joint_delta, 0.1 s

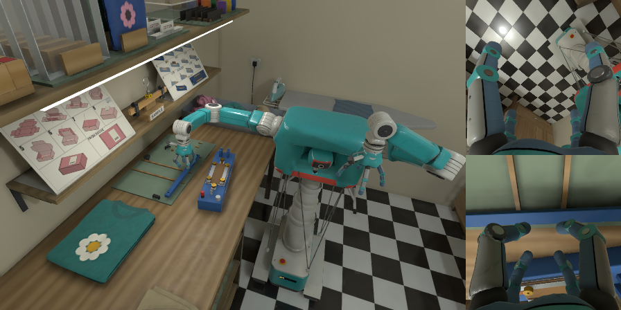R joints -30 83 40 100 -92 100 45, 264 -633 920, -1 0 -100, -68 74 1, 49, tips 0 -31 123, 31 0 123, 0 31 123, -32 0 123. L joints 107 47 -53 94 -66 115 -11, 398 131 1164, 1 0 -100, 0 -100 0, 126, tips 0 73 123, 73 0 123, 0 -73 123, -73 0 123. Torso joints 382. Base. Camera 1241 -85 1773, -78 -24 -58, -32 95 4

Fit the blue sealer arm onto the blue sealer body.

R495494505497492497469501t500500500i500500500m500500500r500500500 B500500500
